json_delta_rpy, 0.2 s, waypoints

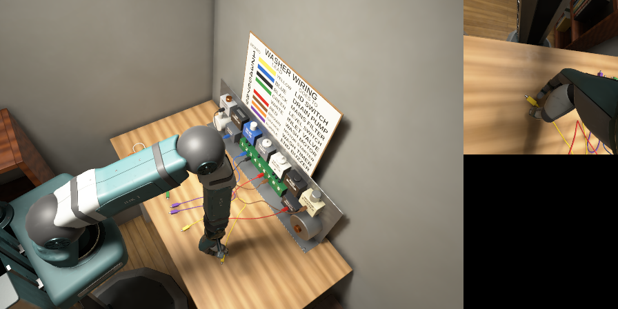R 388 -178 47, 35 -46 -81, -51 63 -58, 14, tips 15 26 124, 16 67 125, 6 43 74. Base. Camera 110 -425 1134, 44 40 -80, 73 -68 7

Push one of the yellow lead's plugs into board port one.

{"arm": {"position": {"x": -1.2, "y": -0.8, "z": 2.5}, "rotation": {"roll": -1.1, "pitch": -3.9, "yaw": -16.0}, "thumb": {"thumb_x": 0.2, "thumb_y": 0.0, "thumb_z": -0.5}, "index": {"index_x": -0.1, "index_y": 0.1, "index_z": 0.0}, "middle": {"middle_x": 0.0, "middle_y": 0.0, "middle_z": 0.2}}}
